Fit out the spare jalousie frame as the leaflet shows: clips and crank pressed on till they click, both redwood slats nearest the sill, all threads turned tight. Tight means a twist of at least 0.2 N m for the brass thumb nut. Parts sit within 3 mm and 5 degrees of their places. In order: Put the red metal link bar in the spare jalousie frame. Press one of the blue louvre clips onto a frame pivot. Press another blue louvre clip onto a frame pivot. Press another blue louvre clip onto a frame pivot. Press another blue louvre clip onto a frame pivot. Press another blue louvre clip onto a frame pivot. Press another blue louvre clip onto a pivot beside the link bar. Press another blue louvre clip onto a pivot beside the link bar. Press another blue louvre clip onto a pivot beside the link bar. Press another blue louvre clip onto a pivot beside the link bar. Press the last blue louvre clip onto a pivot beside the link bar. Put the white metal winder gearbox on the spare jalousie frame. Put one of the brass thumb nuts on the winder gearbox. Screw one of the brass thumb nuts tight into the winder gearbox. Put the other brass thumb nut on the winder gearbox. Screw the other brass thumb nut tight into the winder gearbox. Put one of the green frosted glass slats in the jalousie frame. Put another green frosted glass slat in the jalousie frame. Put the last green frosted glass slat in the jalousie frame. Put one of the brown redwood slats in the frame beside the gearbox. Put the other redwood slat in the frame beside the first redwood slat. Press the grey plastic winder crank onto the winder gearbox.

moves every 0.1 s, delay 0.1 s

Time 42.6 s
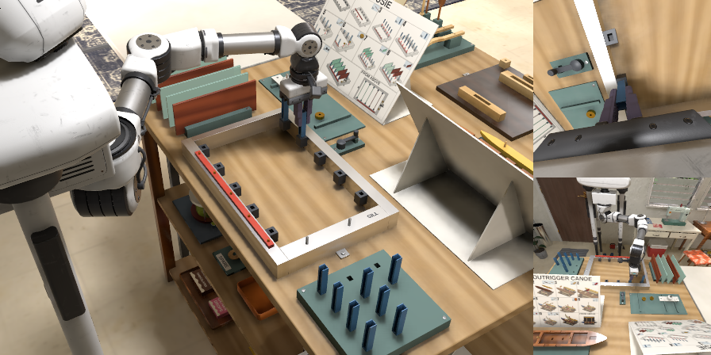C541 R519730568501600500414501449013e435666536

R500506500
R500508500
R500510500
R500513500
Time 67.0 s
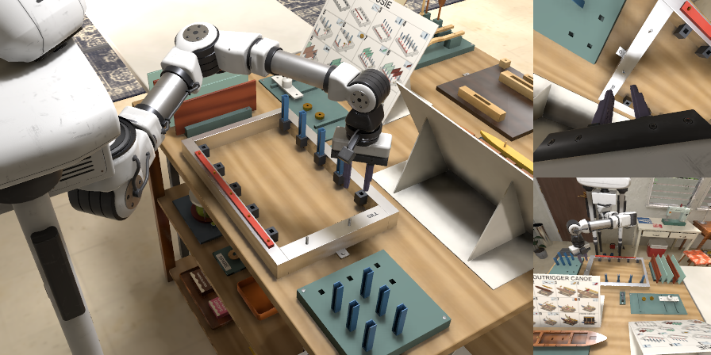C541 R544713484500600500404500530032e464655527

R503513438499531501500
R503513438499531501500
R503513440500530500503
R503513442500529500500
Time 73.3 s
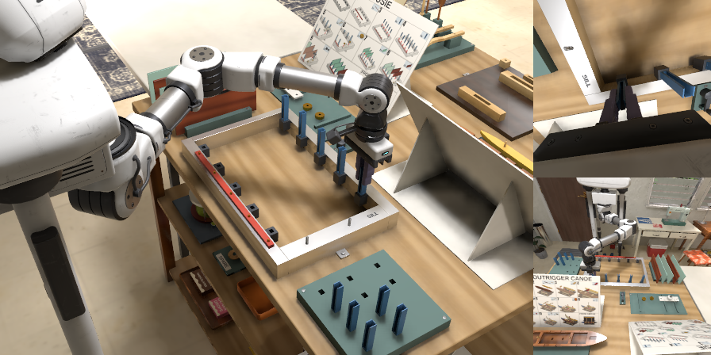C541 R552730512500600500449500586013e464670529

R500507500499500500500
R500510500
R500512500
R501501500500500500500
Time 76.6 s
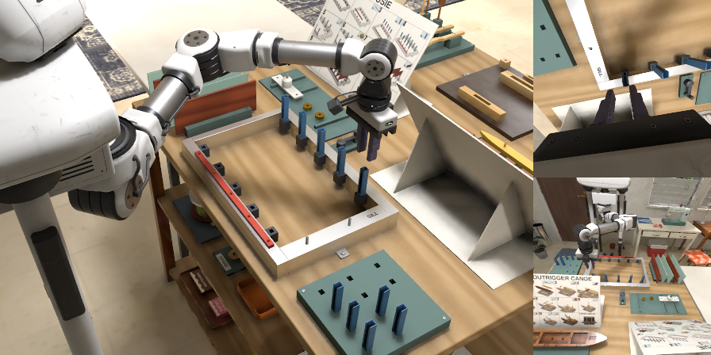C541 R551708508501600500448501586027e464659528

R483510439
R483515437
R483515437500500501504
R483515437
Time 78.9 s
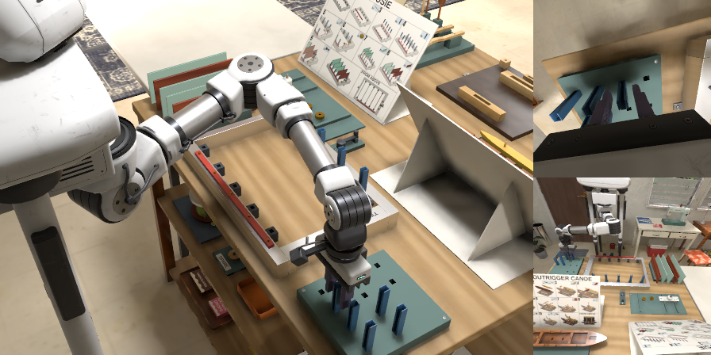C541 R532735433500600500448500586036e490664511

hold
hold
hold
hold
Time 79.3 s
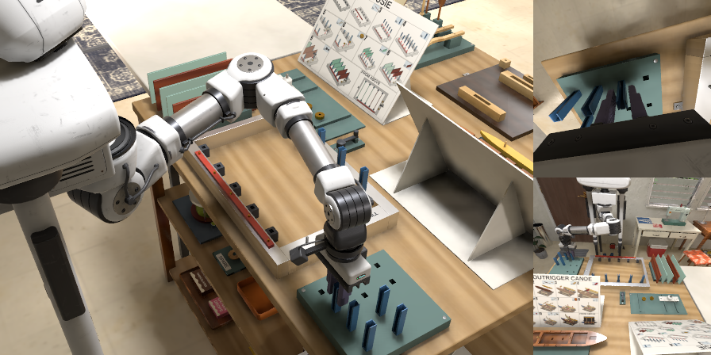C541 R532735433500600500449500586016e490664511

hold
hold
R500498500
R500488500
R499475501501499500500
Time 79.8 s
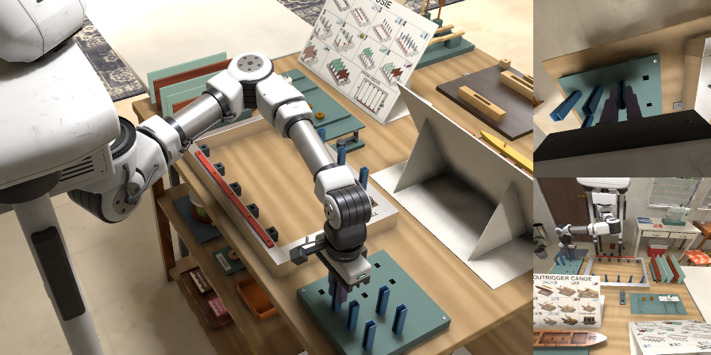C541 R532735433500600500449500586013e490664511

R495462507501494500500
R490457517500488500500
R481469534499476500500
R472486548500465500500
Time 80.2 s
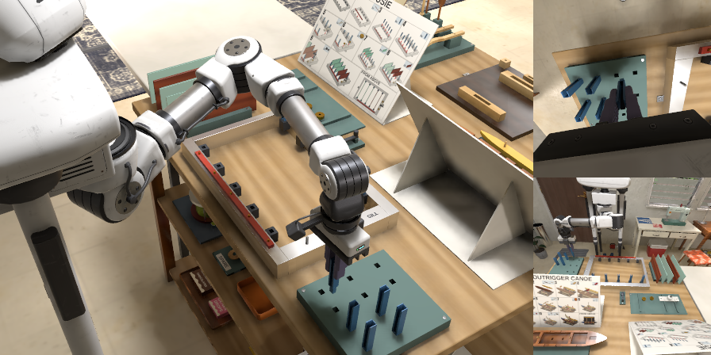C541 R529719438501600500439500579013e485656514

R467497556500459501500
R466500557500458501500
R466501557500458501500
R466501557500459500500
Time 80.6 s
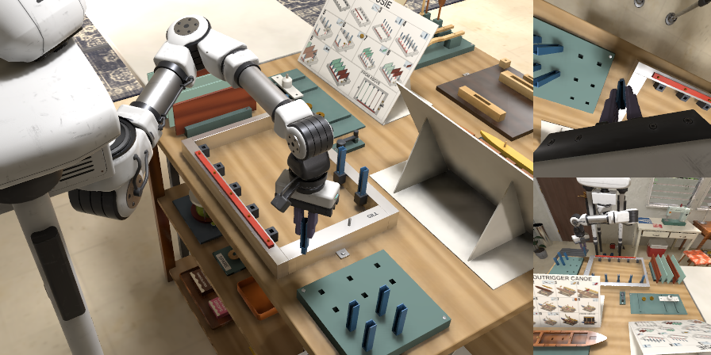C541 R515717461500600500405500531013e460652527

R466501557500459500500
R466501557500459500500
R467501557500459501500
R467501556500458501500
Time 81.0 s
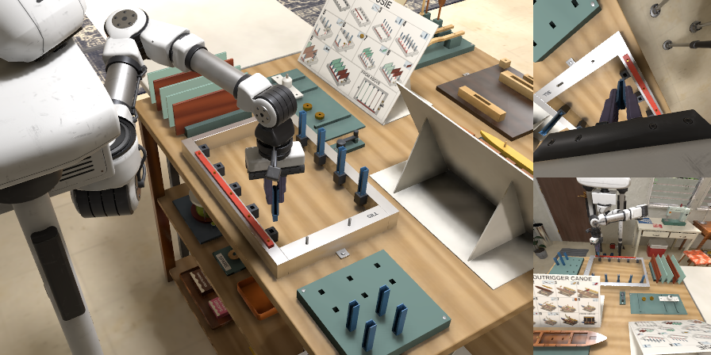C541 R500718485501600500404501471013e428650533

R467501556500458500500
R467501557500459500500
R466501557500459501500
R466501557501459501500
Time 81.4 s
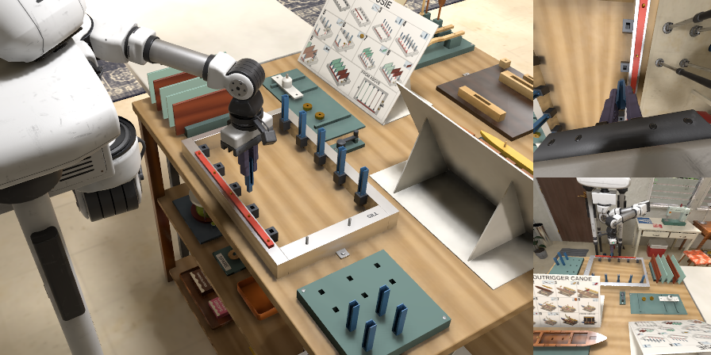C541 R485718508501600499438500421013e400649528

R467501557501459500500
R467501556500459500500
R467501556500459500500
R467501556500459501500
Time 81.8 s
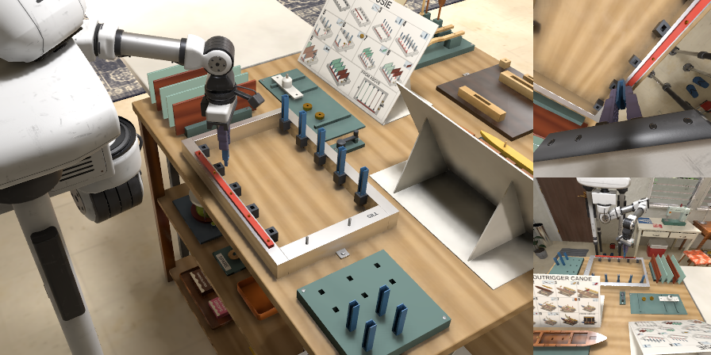C541 R471719532501600499494499400013e383649519

R469501553501462501500
R473502546501467501500
R482508531501477500500
R491513517500488500500
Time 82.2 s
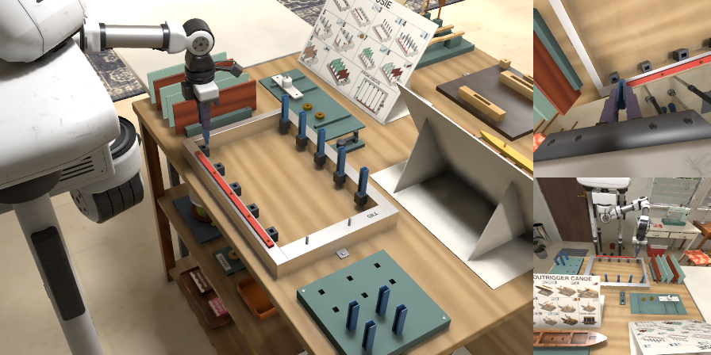C541 R458719553500600500545499411013e377648515

R497512506500496500500
R500507502
hold
hold
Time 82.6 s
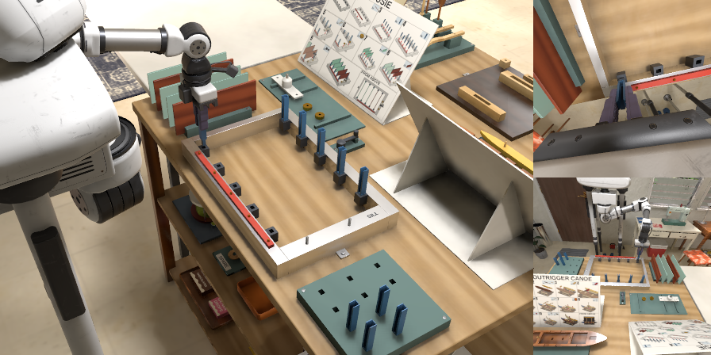C541 R456724555500600500551499414013e377650515

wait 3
R499501500
R499503500
R499505500501500500500
R500506500
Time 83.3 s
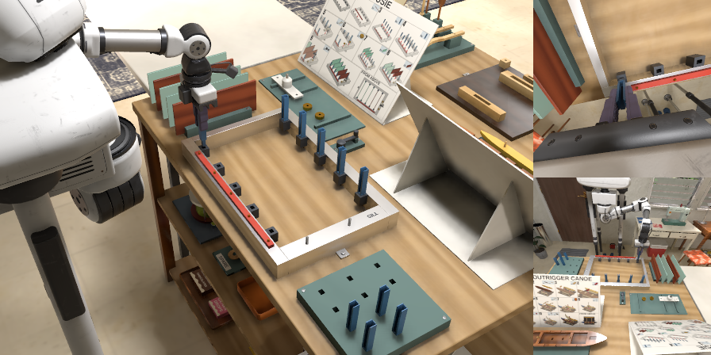C541 R456724555501600500551499414013e377650516

R500506500
R500505500
R500505500
R500506500
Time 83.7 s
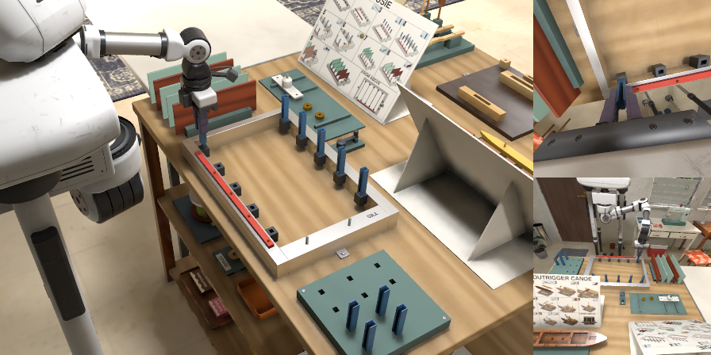C541 R456726555500600501551500414013e377651516

R500506500
R500505500
R500505500
R500505500
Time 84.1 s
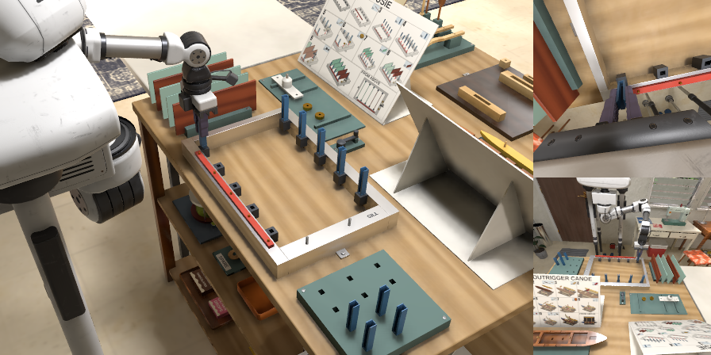C541 R456729555500600500551500414013e377652516

R500506500
R500506500
R500508500
R500510500
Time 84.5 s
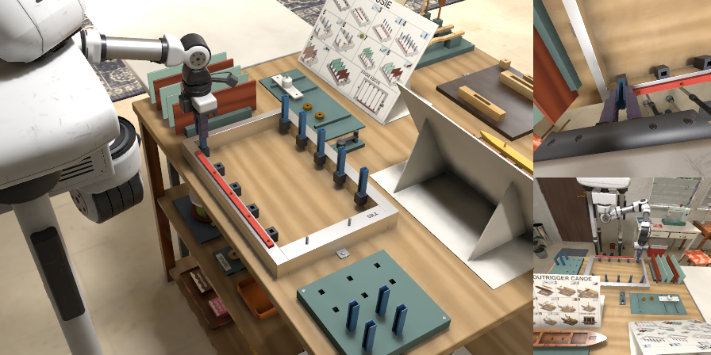C541 R456730555501600501551500414013e377653516

R500512500
R500501500
hold
hold
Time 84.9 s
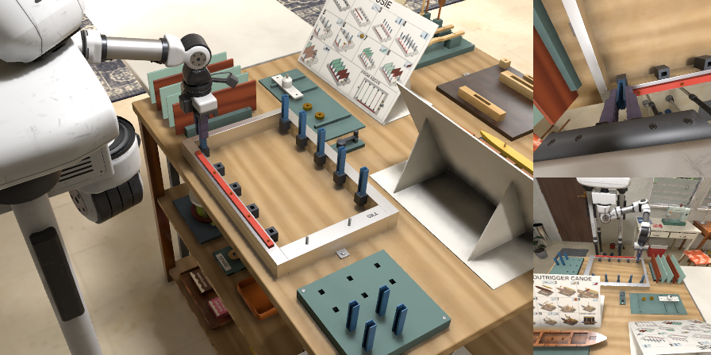C541 R456730555500600500551500414013e377653517

hold
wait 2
R500499500
R500497500
hold
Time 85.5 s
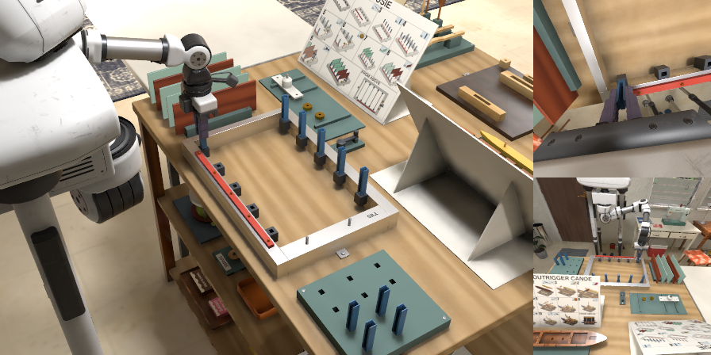C541 R456730555500600500551500414013e377652517

hold
R500500500
hold
hold
hold
R500500500500500500511
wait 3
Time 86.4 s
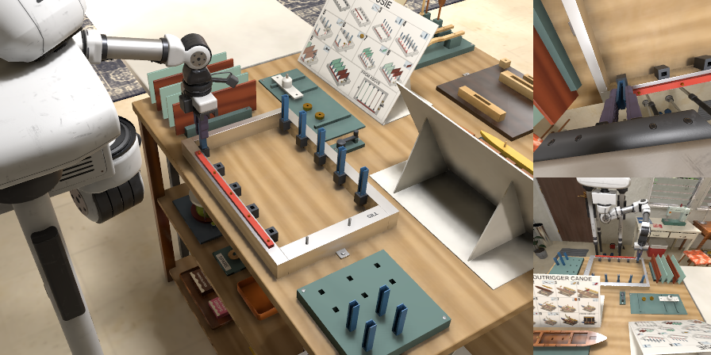C541 R456730555500600500551500414013e377652517

hold
hold
R500494500
R500479500
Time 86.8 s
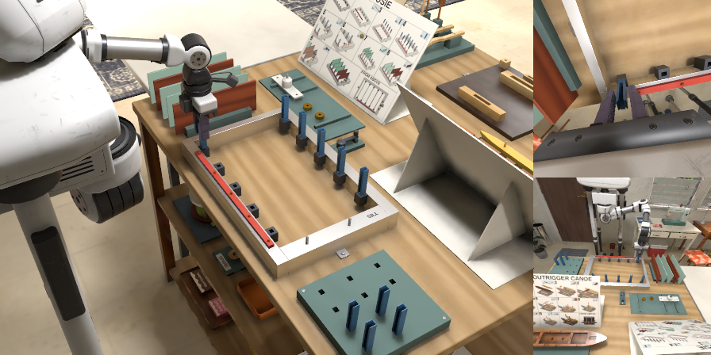C541 R456730555500600500551500414024e377652517

R500463500
R500451499e497491494
R505450493500505500500e498496497
R516461478500516500500e504496501
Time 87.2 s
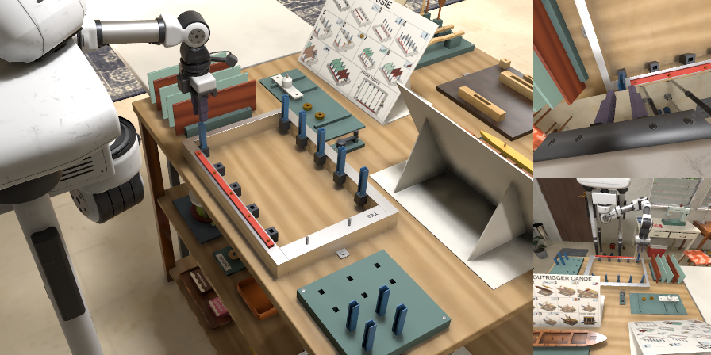C541 R456713555501600501550500414024e376648514

R527476464500526501503e512492505
R535493454499532501500
R538504451499535500500
R538508450499536500500
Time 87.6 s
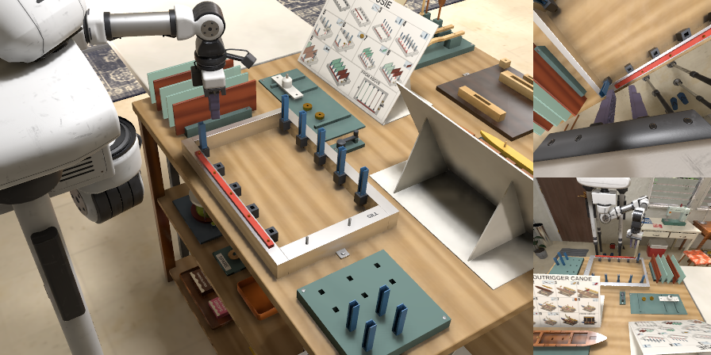C541 R468705539500600500514500401025e380646516

R538508449500536500500
R538507449500537500500
R538508449500536500500
R538508450499536500500
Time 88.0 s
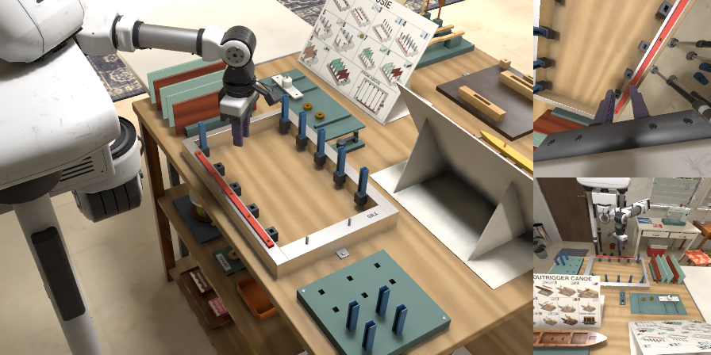C541 R485709518500600501461501408027e393648524

R538508449499536500503
R538507450499536500500
R538507449500536499504
R538507450500536499500
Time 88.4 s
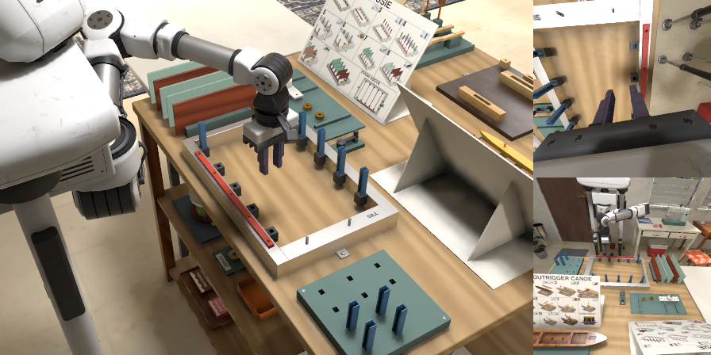C541 R502712497499600500420500440027e416650532

R538508450499536500500
R538508450499536500500
R538508449500536500500
R537507449500535500500
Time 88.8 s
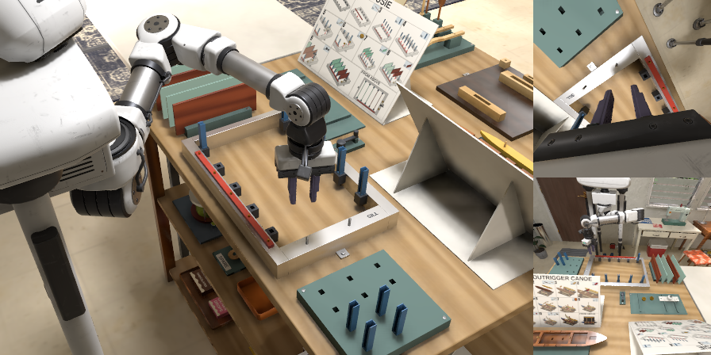C541 R518715476500600500401500490031e444653532

R537507449500535500503
R538507450499536499500
R538508450499536499504
R538508450500536499500
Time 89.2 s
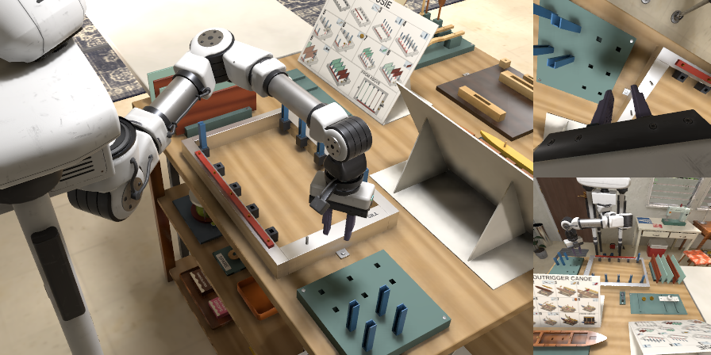C541 R535718455499600500409500541031e472657523

R538508451500535500500
R536507452500534500500
R530511460500529499500
R518522477500517499500
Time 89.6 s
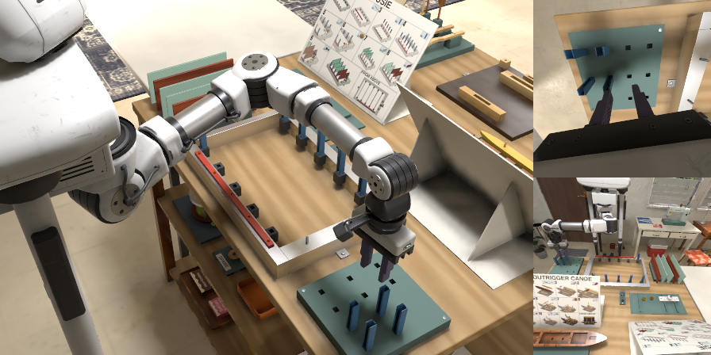C541 R550722435499600500441499581035e494661507

R507530493
R501529501
R500522501499500499500
R500513500
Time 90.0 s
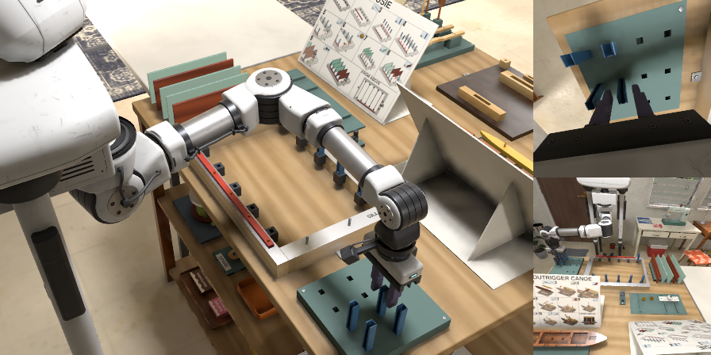C541 R554733431500600500449499586035e499667502

R500506500
hold
hold
hold
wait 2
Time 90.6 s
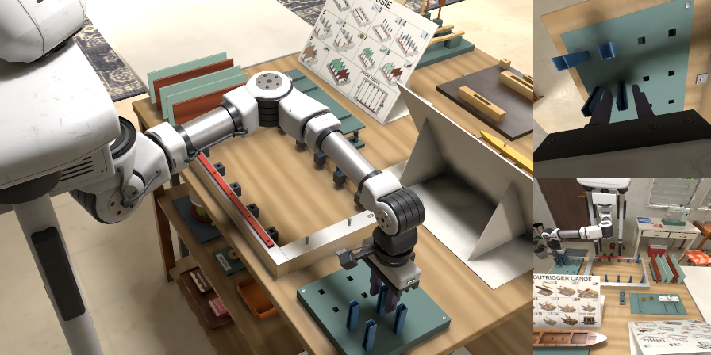C541 R554735431500600500449500586035e499669502

R500500500500500500465
hold
hold
hold
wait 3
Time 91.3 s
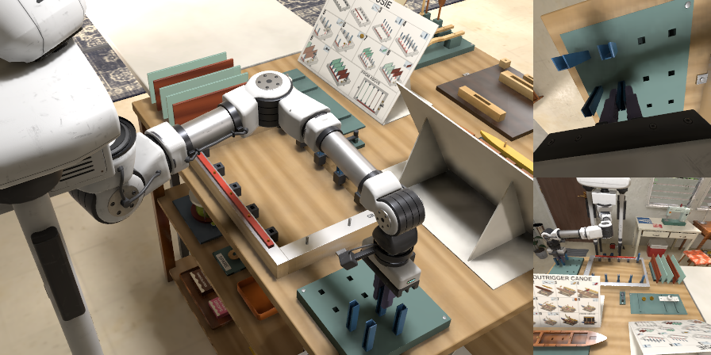C541 R554735431500600500449500586013e499669502

hold
R500495500
R500484500
R499470502500499500500
R497457506500496500500
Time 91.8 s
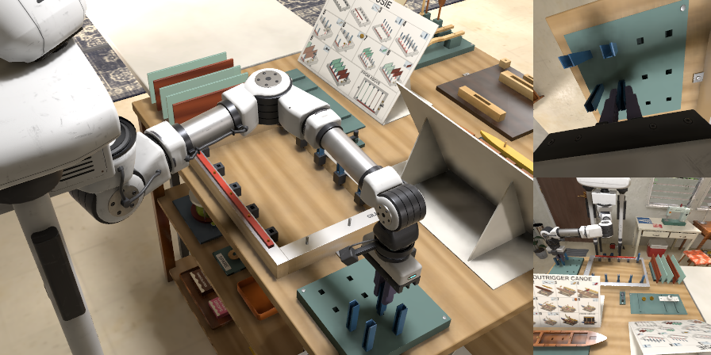C541 R553731431500600500449500586013e499668502

R490455514500488500500
R478462529500476500500
R468475542500465501500
R462489549500459501500
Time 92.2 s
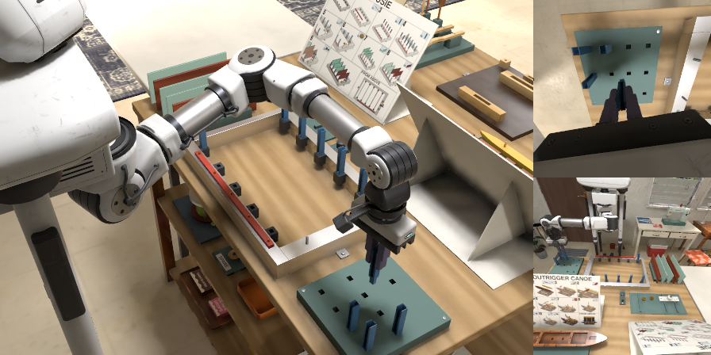C541 R547714440501600500429501571013e492658508

R460499551500457501500
R460502551500457501500
R459502551500457501500
R459502552500457500500
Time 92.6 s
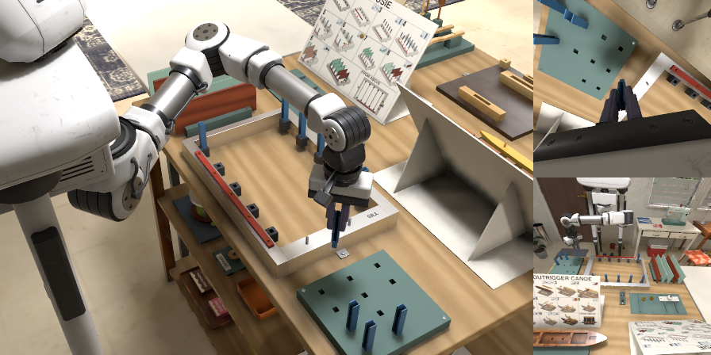C541 R530713461500600500401500516013e470653523

R460502552500456500500
R460502552500456501500
R460502551500457501500
R460501551500457500500
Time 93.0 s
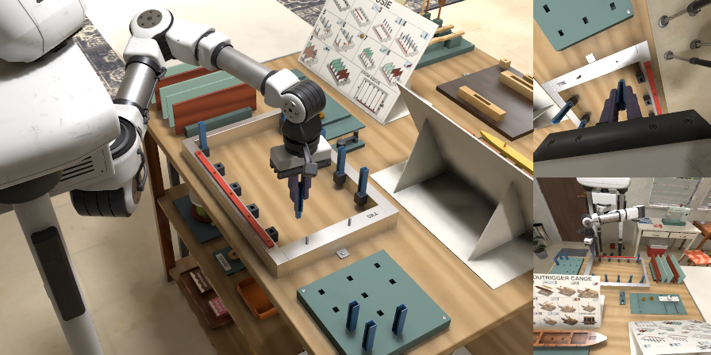C541 R512714482500600500411500454013e441650532

R460501551500457500500
R460502552500457500500
R460502552500457501500
R460502551501457501500
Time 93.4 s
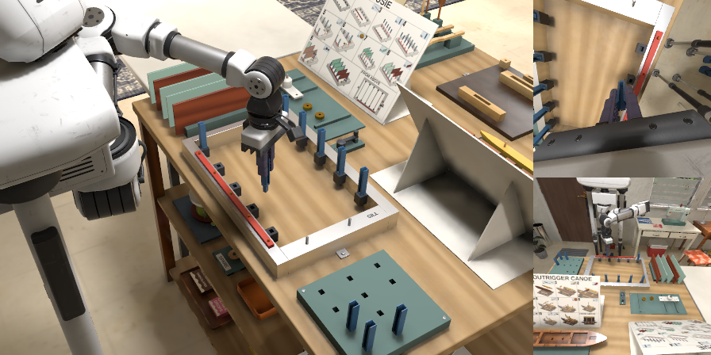C541 R494714504501600499456500410013e412648530

R460501551501457501500e450501483
R460501551500457500500e454517486
R462504550500459500500e459517486
R466509545501464500500
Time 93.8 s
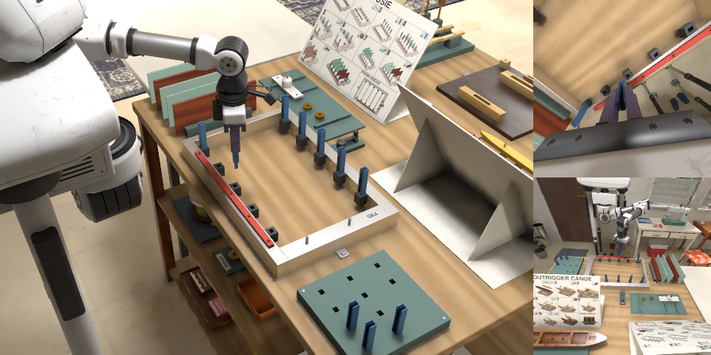C541 R477715525501600499518499402013e389650523

R473513534501472501500
R485518519501484501500
R495519507500494500500
R500514501
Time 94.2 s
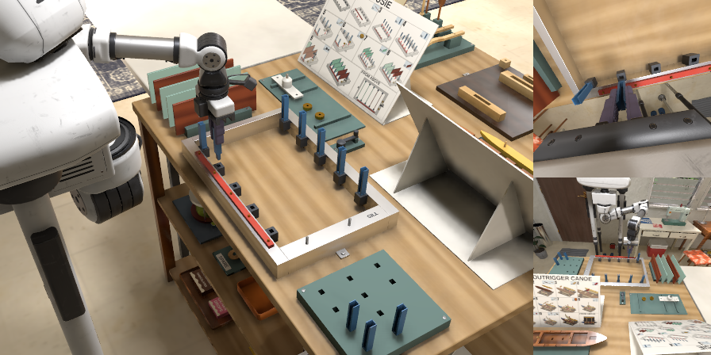C541 R467721537500600500551500414013e380653519

R500507500500500500500
hold
hold
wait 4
R500502500
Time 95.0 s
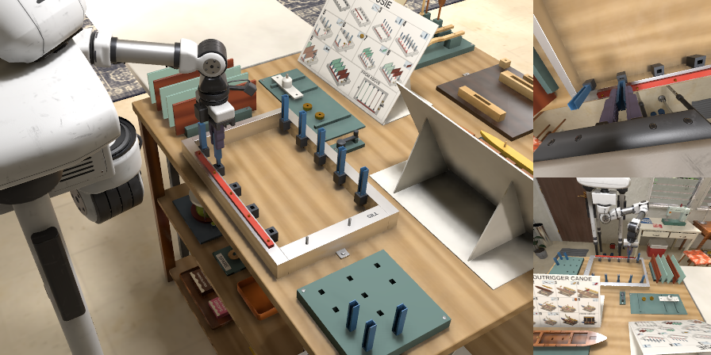C541 R467724537500600500551500414013e380654519

R500504500
R500505500
R500506500
R500506500
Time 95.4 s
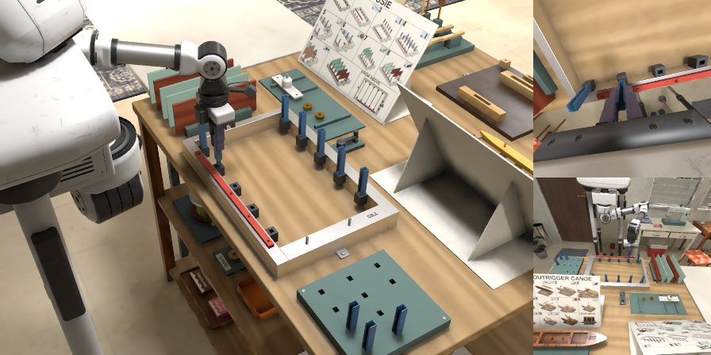C541 R467726537500600500551500414013e380655519

R500506500
R500505500
R500505500
R500505500
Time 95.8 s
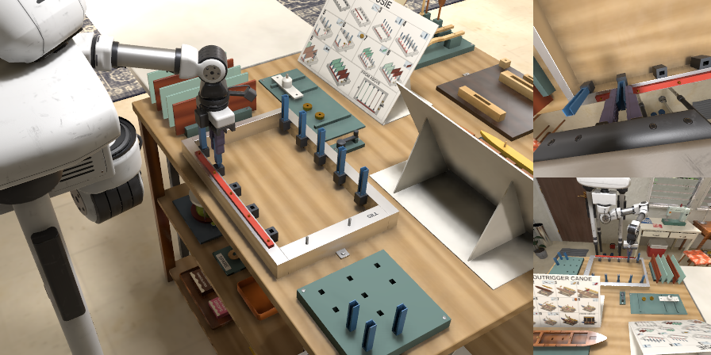C541 R467728537500600500551500414013e380656520

R500506500
R500506500
R500505500
R501505500
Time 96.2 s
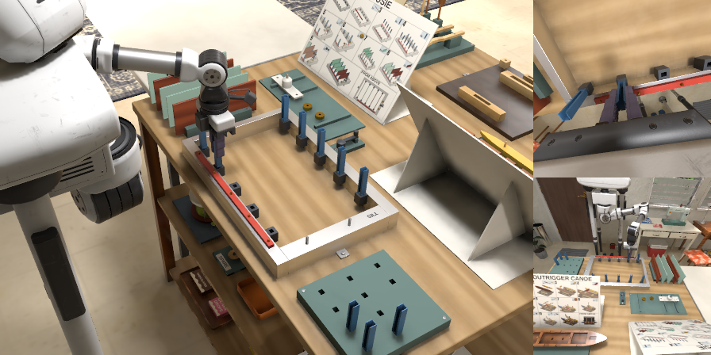C541 R467730537500600500551500414013e380657520

R501507500
R500510500
R500511500
R501501500
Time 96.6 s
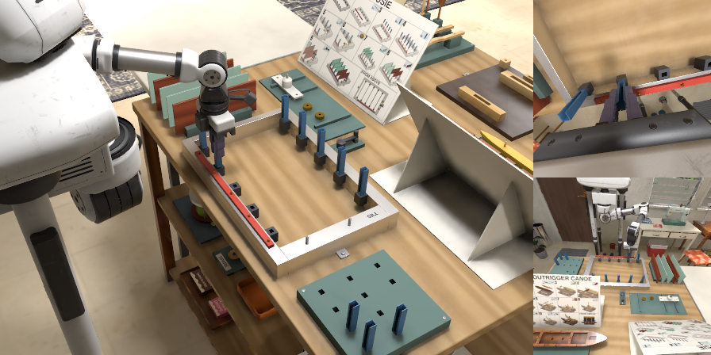C541 R467730537500600500551500414013e380657520

hold
hold
hold
hold
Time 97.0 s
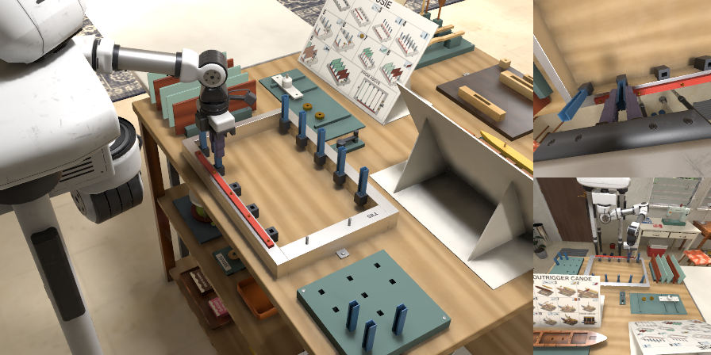C541 R467730537500600500551500414013e380657520

hold
R501499500
R501497500
hold
hold
R500500500
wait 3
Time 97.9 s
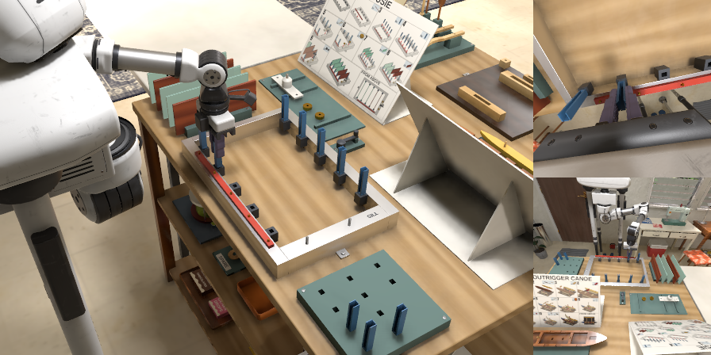C541 R467730537500600500551500414013e380657520

R500500500500500500511
hold
hold
hold
R500494500
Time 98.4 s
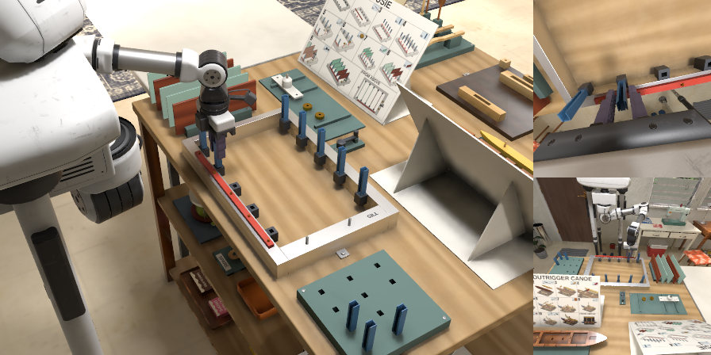C541 R467730537500600500551500414024e380657520

R500478500
R501462500
R500450500
R505450492
